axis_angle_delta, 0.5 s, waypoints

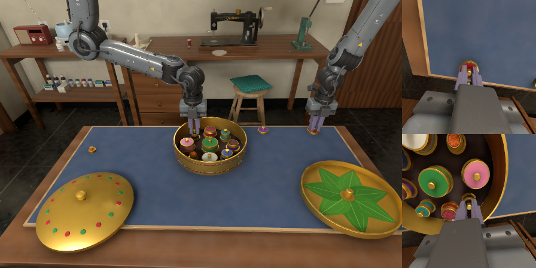R 57 3 59, 0 0 -100, -1 -100 0, 14. L 2 480 31, 0 0 -100, 0 -100 0, 12. Base. Camera 793 72 596, -80 -5 -60, -4 100 -3

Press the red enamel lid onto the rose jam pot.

right position: 0.0 0.0 1.3; rotation: 0.81 -0.12 0.57 0.1; gripper: 2.3
left position: 0.1 -0.5 1.2; rotation: 0.34 0.87 -0.35 0.1; gripper: 0.0
base: 0.0 0.0 0.0
